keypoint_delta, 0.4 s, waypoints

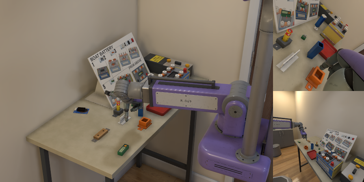R -20 1136 1730, 0 100 1, 46 -1 89, 51, tips 15 0 122, 15 95 121, 6 36 86, -8 32 79, -18 32 70. Base. Camera 1245, 0 50 86, 100 0 0

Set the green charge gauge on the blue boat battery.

R469528351497500491501502500t500501499i500500500m500501501r500500500l500500500 B500500500
